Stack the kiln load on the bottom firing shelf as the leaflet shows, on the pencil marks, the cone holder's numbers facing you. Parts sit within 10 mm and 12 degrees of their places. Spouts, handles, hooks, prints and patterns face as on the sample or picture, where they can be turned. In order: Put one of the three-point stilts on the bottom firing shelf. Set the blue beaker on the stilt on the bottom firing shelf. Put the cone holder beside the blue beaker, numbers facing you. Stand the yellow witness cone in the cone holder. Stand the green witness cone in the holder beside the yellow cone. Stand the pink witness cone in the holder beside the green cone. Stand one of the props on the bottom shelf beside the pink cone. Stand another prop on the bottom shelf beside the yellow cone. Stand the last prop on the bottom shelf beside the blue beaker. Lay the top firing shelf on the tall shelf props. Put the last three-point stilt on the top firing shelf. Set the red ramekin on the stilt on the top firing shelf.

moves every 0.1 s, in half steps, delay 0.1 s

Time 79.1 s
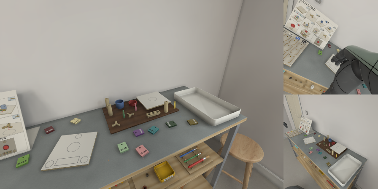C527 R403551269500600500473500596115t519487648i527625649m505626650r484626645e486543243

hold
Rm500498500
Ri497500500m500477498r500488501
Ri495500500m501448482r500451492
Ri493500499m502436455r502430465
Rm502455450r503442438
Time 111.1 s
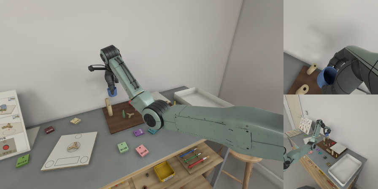C527 R454582432500600501472499596048t520522649i531590650m508589649r487551567e517579359

R472494451500462500500
R473496449500464500500
R473496449497464501500
R475494450497464501500
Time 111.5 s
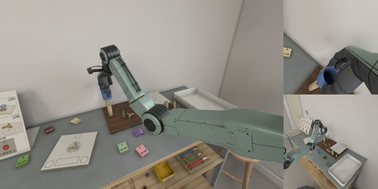C527 R448581420500600500445500584048t520522649i531590650m508589649r487551567e516583357

R475496450500464500500
R475496450500464500500
R473496449499462502500
R475496450499462502500
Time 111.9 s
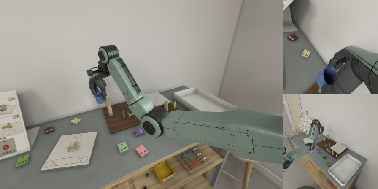C527 R442580409500600501424500565048t520522649i531590650m508589649r487551567e515584355

R474496452497464501500
R474496452498464499500
R475494450500464500500
R473494449499464502500
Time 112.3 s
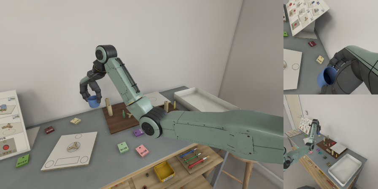C527 R437580398500600500409500540048t520522649i531590650m508589649r487551567e514584353

R475496450497462501500
R475496450498462499500
R475494450500464500500
R473496449499464502500
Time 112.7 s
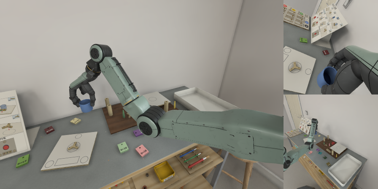C527 R431579387501600500401500512048t520522649i531590650m508589649r487551567e511581352

R473496449499464502500
R474494452499464502500
R475496450500464500500
R475502450500462500500
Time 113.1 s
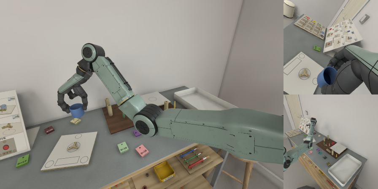C527 R425578375500600500401500484048t520522649i531590650m508589649r487551567e508578349

R476508453500462500500
R477516454497464501500
R480526458497464501500
R483538467500464500500
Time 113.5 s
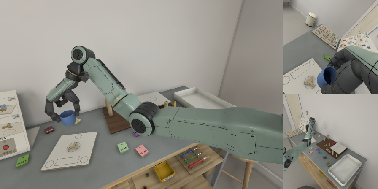C527 R420581365500600500410500456048t520522649i531590650m508589649r487551567e505573346

R486546477500464500500
R491552485499464502500
R495556492499468502500
R499558497500474500500
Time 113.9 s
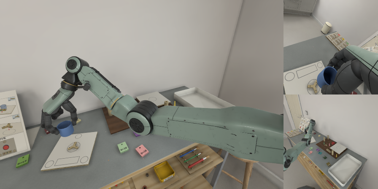C527 R417592360500600500426500433048t520522649i531590650m508589649r487551567e503571345

R500554500500484500500
R500548500
R502532501
R502514501
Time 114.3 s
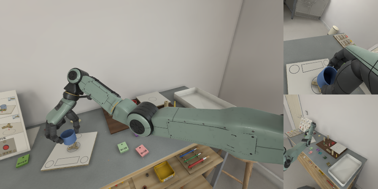C527 R417603360500600500433500426048t520522649i531590650m508589649r487551567e503572345

hold
hold
hold
hold
R500514500497498501500
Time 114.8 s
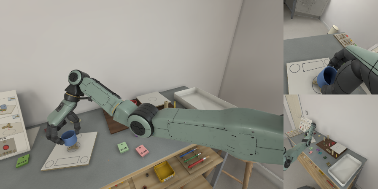C527 R417604360500600500433500426048t520522649i531590650m508589649r487551567e504574345

R499530502494500501500
R499530502494500501500
R499520502
R500508500
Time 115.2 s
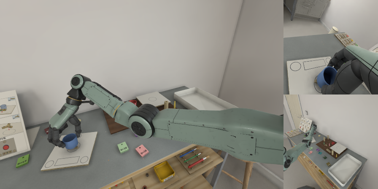C527 R417609360500600496433497426048t520522649i531590650m508589649r487551567e505575345

hold
Rt500515498i499492499m500493499
hold
Rt500511498i499494499m500495499
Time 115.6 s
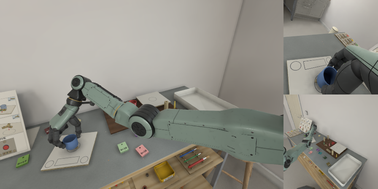C527 R417610360499600496433497426048t520522649i531590650m508589650r487551567e505575345

Rt500504500i500498500m500498500
Rt501500500i500501500m500500499
Rt501500500m500501500
Rt501500500i500501500
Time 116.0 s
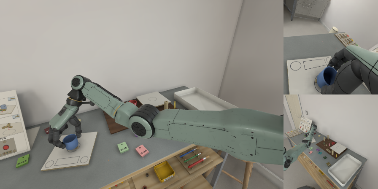C527 R417610360499600497433497426051t520520649i531591650m508590650r487551567e505575345

Rt500499500i500501500m500501500
Rt500497500i500503500m500503500
Rt500494500i500507500m500508500r500499504
Ri500505500m500506500r500497507
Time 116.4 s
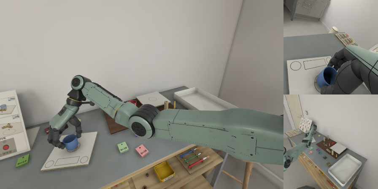C527 R417610360499600496433497426056t520518649i531593650m508593650r487551567e505575345

Rt500497500r500497508
R500496500r500499507
R500472500r500500505
R500446500
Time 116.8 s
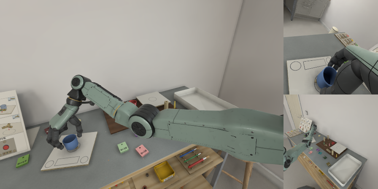C527 R417609360500600496433497426064t520514649i531597650m508598650r487548577e505575345

R500432500r500500502
R503434499
R500460500
R500488500
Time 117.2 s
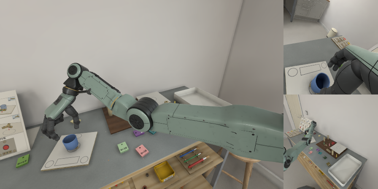C527 R417595360499600497433497426064t520514649i531597650m508598650r487548579e503568346

hold
hold
R500498500
R500492500e500490500
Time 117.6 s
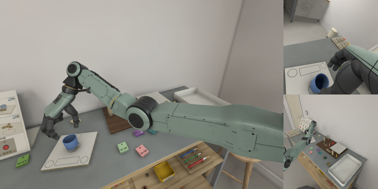C527 R417595360499600496433497426064t520514649i531597650m508598650r487548580e503567346

R500482500e500482500
R500474500e500474500
R503466499e500466500
R502458501e500458500
